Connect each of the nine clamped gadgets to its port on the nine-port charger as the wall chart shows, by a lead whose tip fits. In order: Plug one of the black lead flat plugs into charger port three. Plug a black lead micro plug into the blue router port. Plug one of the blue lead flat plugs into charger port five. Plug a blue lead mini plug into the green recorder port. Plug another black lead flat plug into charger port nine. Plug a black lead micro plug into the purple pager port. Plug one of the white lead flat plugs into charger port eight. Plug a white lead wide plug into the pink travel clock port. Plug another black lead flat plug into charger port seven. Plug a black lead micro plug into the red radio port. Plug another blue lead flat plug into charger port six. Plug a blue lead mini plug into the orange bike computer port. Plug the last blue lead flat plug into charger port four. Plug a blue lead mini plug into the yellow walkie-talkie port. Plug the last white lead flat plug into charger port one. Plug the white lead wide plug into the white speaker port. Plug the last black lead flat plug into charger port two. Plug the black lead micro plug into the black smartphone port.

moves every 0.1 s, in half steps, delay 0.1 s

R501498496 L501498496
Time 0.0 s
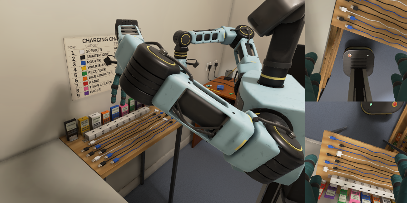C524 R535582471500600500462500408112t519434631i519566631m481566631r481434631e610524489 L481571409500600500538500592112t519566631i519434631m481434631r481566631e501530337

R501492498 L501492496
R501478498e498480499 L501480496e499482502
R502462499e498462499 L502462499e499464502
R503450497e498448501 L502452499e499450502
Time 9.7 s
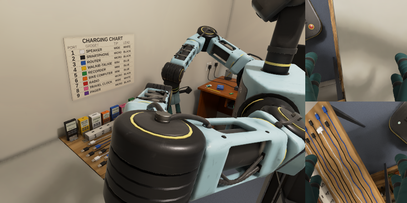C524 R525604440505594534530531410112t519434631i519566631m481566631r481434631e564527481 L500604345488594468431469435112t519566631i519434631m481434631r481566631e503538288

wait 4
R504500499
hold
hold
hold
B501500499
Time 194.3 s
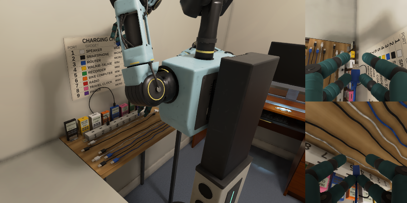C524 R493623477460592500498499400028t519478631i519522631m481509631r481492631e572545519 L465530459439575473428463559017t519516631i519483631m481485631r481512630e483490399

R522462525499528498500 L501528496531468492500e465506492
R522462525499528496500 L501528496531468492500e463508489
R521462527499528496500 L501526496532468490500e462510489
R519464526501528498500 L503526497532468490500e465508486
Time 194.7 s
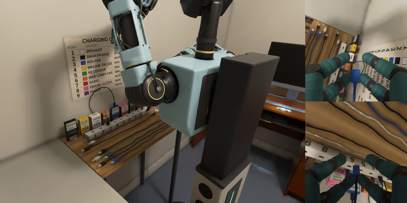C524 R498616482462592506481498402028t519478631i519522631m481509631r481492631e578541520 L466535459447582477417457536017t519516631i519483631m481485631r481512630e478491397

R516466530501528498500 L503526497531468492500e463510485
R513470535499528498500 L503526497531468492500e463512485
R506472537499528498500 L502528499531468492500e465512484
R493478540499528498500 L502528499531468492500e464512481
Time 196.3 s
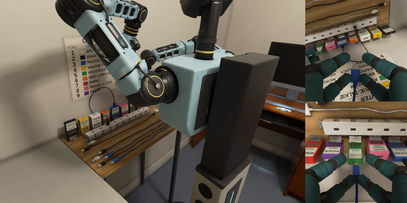C524 R481608510473594521435499424028t519478631i519522631m481509631r481492631e567540517 L468555461469594516423485438017t519516631i519483631m481485631r481512630e454501382

R483520514 L505524504529470492500
R491514508 L506516502521480493500
hold
hold
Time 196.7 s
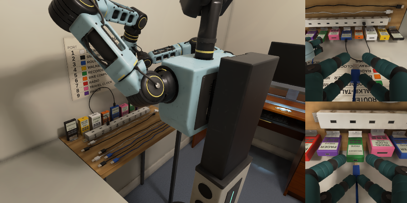C524 R478611513473594521436499424028t519478631i519522631m481509631r481492631e566541517 L468559462470592526433499426017t519516631i519483631m481485631r481512630e452502379

hold
R502498499
hold
hold
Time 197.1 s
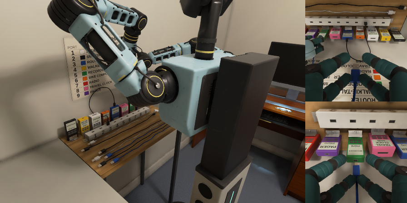C524 R478612513473594522436499423028t519478631i519522631m481509631r481492631e566542517 L468559462470592526434500425017t519516631i519483631m481485631r481512630e452502379

R504498499
L502500499
hold
hold
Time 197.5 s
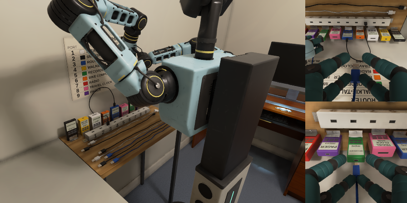C524 R478611513473594522436499423028t519478631i519522631m481509631r481492631e566542517 L469559462470592526434500425017t519516631i519483631m481485631r481512630e452502379

R501498498 L502498499
hold
R501502496502504501500
R502512494503510503500
R499516496505512504500
R496514501
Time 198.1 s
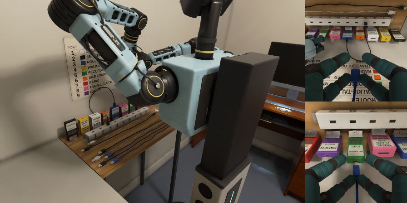C524 R478613513473593524433499426028t519478631i519522631m481509631r481492631e565542517 L469559463470592526434500425017t519516631i519483631m481485631r481512630e452502379

R494510505
R494508505
R497508503
R500506500
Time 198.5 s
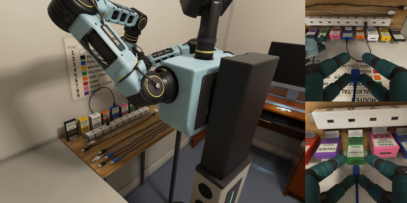C524 R477615514473593525431500427028t519478631i519522631m481509631r481492631e564543516 L469559463470592526434500425017t519516631i519483631m481485631r481512630e452502379

R502510499
R505514497e496502499
R505518497e494504498
R502524499m500493496r500505497e492506498
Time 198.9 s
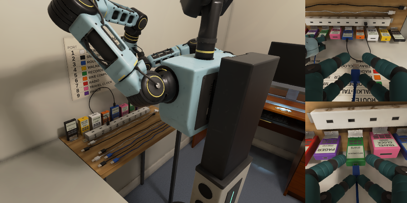C524 R477616514472593526431500427028t519478631i519522631m481508631r481493630e564543516 L469559462470592526434500425017t519516631i519483631m481485631r481512630e452502379

R502524501m500490495r500508496
Rm500487493r500510494
R502510499m500485492r500513493
R501502498r500514494
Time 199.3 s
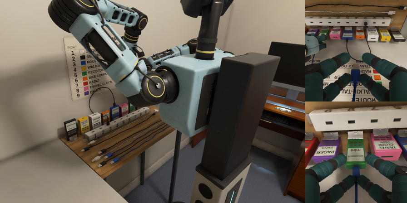C524 R477617514472592526431500427028t519478631i519522631m481508630r481492629e563543516 L469559462470592526434500425017t519516631i519483631m481485631r481512630e452502379

R502498501m500486493r500512496
R502498501
R502498499
hold
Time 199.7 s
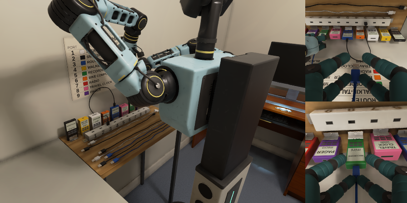C524 R477617514472593526431500427028t519478631i519522631m481508630r481492630e563543516 L469559463470592526434500425017t519516631i519483631m481485631r481512630e452503379

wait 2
Rm500509500r500491500
Rm500507499r500493499
hold
Rm500509500r500491500
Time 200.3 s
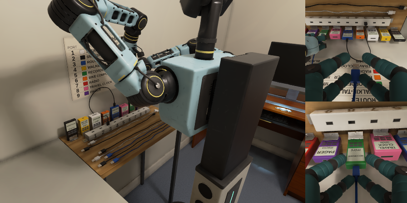C524 R477617513473593525431500427028t519478631i519522631m481512629r481488630e563543516 L469559463470592526434500425017t519516631i519483631m481485631r481512630e452502379

Rm500505501r500494501
Rm500503502r500497502
hold
hold
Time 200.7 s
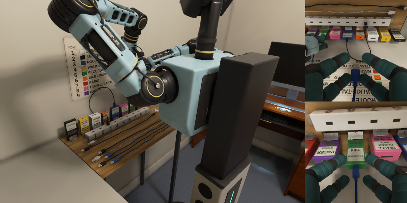C524 R477617513473593525431500427028t519478631i519522631m481519630r481481630e563543516 L469559462470592526434500425017t519516631i519483631m481485631r481512630e452502379

hold
hold
R506466495 L507540504
R513434489 L510580507
R528408483500490500500 L513612512e494510544
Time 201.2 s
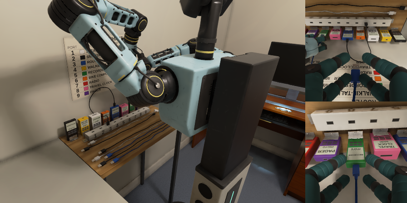C524 R477614513473593525431500427028t519478631i519522631m481519631r481482631e564543516 L469562463470592526434500425017t519516631i519483631m481485631r481512630e452503380

R545408475500480500500 L515616513502500499500e498510551
R574440476502468501500 L515618513e500512558
R600480479501460502500 L516618511e498520564
R615516485501454502500 L515618513501500498500e500526571
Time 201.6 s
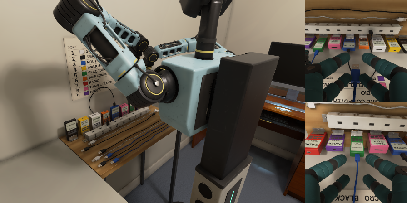C524 R486601509469592523441500419028t519478631i519522631m481519631r481482631e573536518 L471583466470592527434500425017t519516631i519483631m481485631r481512630e451504388

R620534489499454502500 L515618515e501532575
R617542492500454500500 L512618516e504536580
R615546492500454500500 L510618517501500498500e503544582
R612548493502452501500 L505618518e500556579
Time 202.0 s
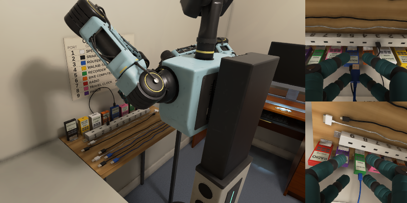C524 R506607508462591514465500406028t519478631i519522631m481518631r481482631e596540520 L473604469471592526434500424017t519516631i519483631m481485631r481512630e452509401

R606548493502456501500 L500614523502500499500e482582570
R575534493500468500500 L484598535e465598548
R539518495 L467580542502500499500e455604527
L463564535e459594511
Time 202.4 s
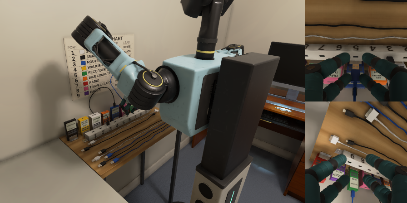C524 R522614507459591505488500401028t519478631i519522631m481518631r481482631e618548515 L473622474471592526435501424017t519516631i519483631m481485631r481512630e450521414

L471552523502500499500e470576504
L485534508e483548501
Le492524500
hold
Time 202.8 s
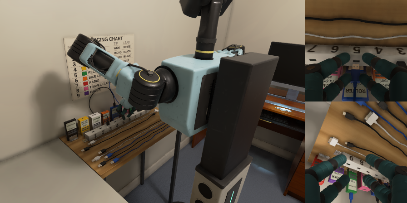C524 R523614507459591504489500401028t519478631i519522631m481518631r481482631e619548514 L468631478472592526435502424017t519516631i519483631m481485631r481512630e445535415

hold
hold
hold
hold
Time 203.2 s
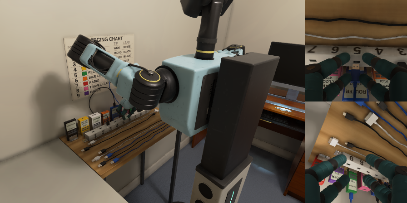C524 R523614507459591504489500401028t519478631i519522631m481518631r481482631e619548514 L468631478472592527435502424017t519516631i519483631m481485631r481512630e444536415

R499500498 L499498498
hold
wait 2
L497508497501500498500
L497514497499502498500
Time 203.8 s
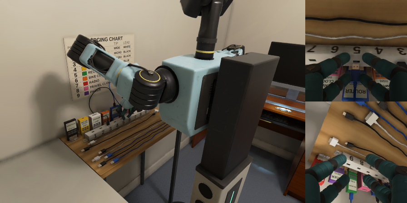C524 R523614507459591504489500401028t519478631i519522631m481518631r481482631e619548514 L468631478472592527435502424017t519516631i519483631m481485631r481512630e444536415

L494516498
L493512502e492522498
L493508502e488526492
L493506502e491526495
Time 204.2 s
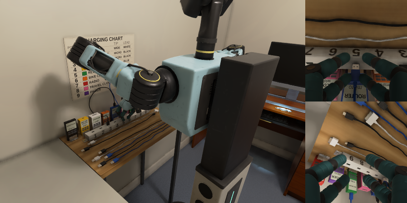C524 R523614507459591504489500401028t519478631i519522631m481518631r481482631e619548514 L467634478473593526434502425017t519516631i519483631m481485631r481512630e443538415

L496508499e493518496
L499510498
L501518498
L501522498
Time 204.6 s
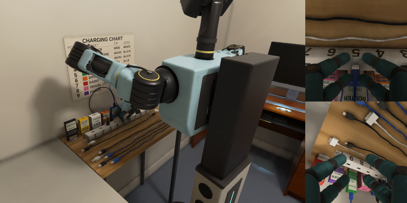C524 R523614507459591504489500401028t519478631i519522631m481518631r481482631e619548514 L466635479473593526434502425017t519516631i519483631m481485631r481512630e442541414

L499514498
L501500498
L501492496
hold
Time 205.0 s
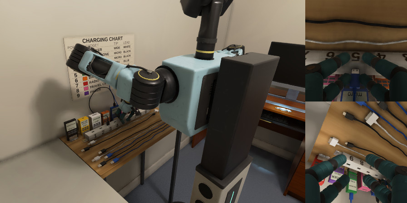C524 R522614507459591504489500401028t519478631i519522631m481518631r481482631e619548514 L466637479473593526434502425017t519516631i519483631m481485631r481512630e442543415

hold
hold
L501502498
L500506500
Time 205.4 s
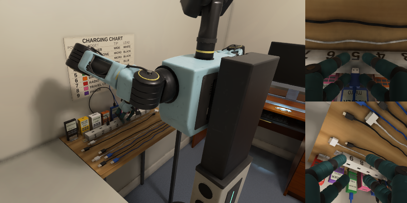C524 R523614507459591504489500401028t519478631i519522631m481518631r481482631e619548514 L466636479473593526434502425017t519516631i519483631m481485631r481512630e442542414

L500510500500492500500
L502510501500488500500
L499508498500502500500
L497508497501520498500
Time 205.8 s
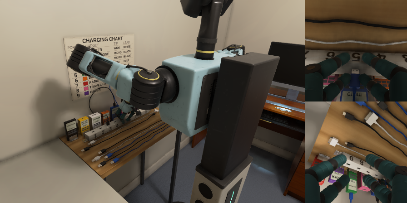C524 R523614507459591504489500401028t519478631i519522631m481518631r481482631e619548514 L466637479472593526437502423017t519516631i519483631m481485631r481512630e442543415

L495508496501516498500
L499506498500500500500
L501506498500492500500
hold
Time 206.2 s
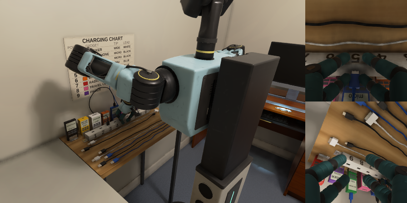C524 R523614507459591504489500401028t519478631i519522631m481518631r481482631e619548514 L466638479474592528432503427017t519516631i519483631m481484631r481511629e442544414

hold
hold
Lm500496500r500505500
Lm500494500r500507498
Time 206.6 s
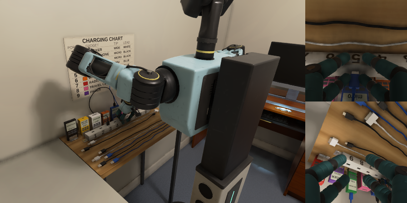C524 R523614507459591504489500401028t519478631i519522631m481518631r481482631e619548514 L466638479473592527434503425017t519516631i519483631m481484631r481511629e442544415

Lm500492500
Lr500508499
Lm500499500r500505501
L501498498m500502500r500502502
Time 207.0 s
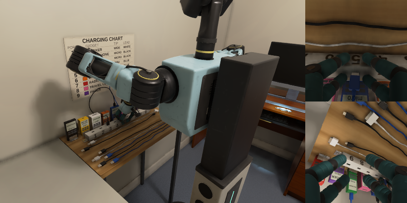C524 R522614507459591504489500401028t519478631i519522631m481518631r481482631e619548514 L466639479473593527434503425017t519516631i519483631m481477631r481519628e442544415

Lm500503500r500500502
Lr500499502
hold
hold
L501474498501500504500r500499501e502480499
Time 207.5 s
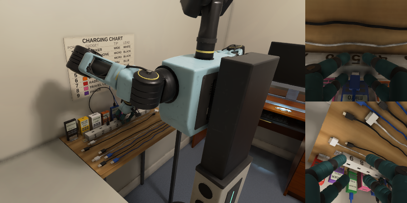C524 R523614507459591504489500401028t519478631i519522631m481518631r481482631e619548514 L466639479473593527434503425017t519516631i519483631m481480631r481520630e442544415

L500452500500500506500r500499502e506468500
L499454502500500506500r500499501
L500474500
Lr500500499
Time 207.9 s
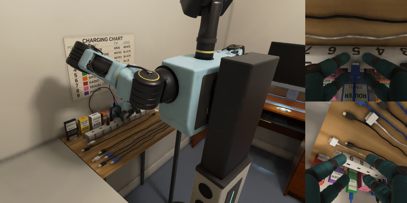C524 R523614507459591504489500401028t519478631i519522631m481518631r481482631e619548514 L466633479471592527434501425017t519516631i519483631m481480631r481519632e443540414

hold
hold
Lt500495500i500505500m500510500r500495500
hold
Lt500495500i500505500m500504500
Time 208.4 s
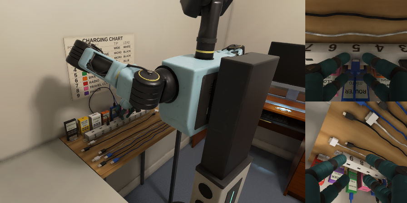C524 R523614507459591504489500401028t519478631i519522631m481518631r481482631e619548514 L466632480470592527434500425015t519516631i519484631m481481631r481519631e443540414

Li500503500m500504500r500495500
Lt500498499i500503499r500498499
Lt500494498i500509497m500509497r500492497
Lt500498499i500503499m500502499r500497499
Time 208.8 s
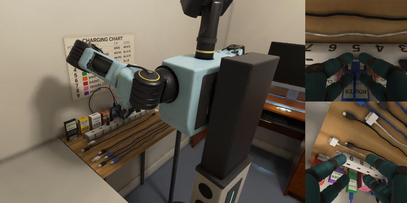C524 R523614507459591504489500401028t519478631i519522631m481518631r481482631e619548514 L466632480470592527434500425005t519511631i519489631m481488631r481513631e443540414

Lt500496498i500507497m500506497r500493497
L501502498t500503501i500497501m500498501r500500501
L501510498m500498502r500500502
L501518498m500497502r500501502
